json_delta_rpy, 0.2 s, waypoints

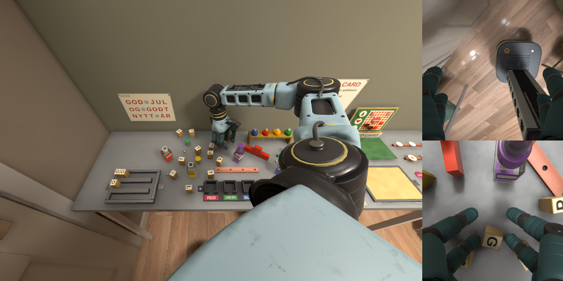R 374 -421 46, -31 -3 -95, -10 99 0, 32, tips 19 -24 131, 19 24 131, -19 23 131, -19 -24 131. L 282 258 297, 0 0 -100, 0 -100 0, 112, tips 19 66 131, 19 -66 131, -19 -66 131, -19 66 131. Base. Head -46 50. Camera 106 -55 595, 45 -46 -77, -71 -70 0

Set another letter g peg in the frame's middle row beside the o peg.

{"right": {"position": {"x": 0.0, "y": -0.1, "z": 0.4}, "grip": 0.20, "thumb": {"thumb_x": 0.0, "thumb_y": 5.0, "thumb_z": 0.0}, "index": {"index_x": 0.0, "index_y": -5.0, "index_z": 0.0}, "middle": {"middle_x": 0.0, "middle_y": -5.0, "middle_z": 0.0}, "ring": {"ring_x": 0.0, "ring_y": 5.0, "ring_z": 0.0}}, "left": {"position": {"x": -0.1, "y": -0.1, "z": 0.0}, "rotation": {"roll": -0.1, "pitch": 0.0, "yaw": 0.0}}}
